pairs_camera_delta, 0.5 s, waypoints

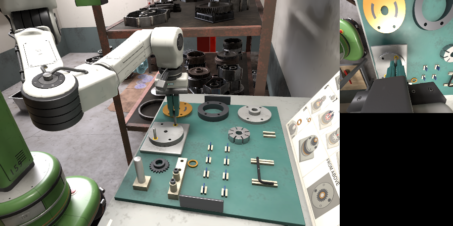R 14 -6 799, 8 85 51, 99 -1 -14, 6. Base. Camera 507, -8 -85 -52

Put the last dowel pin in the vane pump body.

position x=+1 y=+11 z=+7 grip=-6
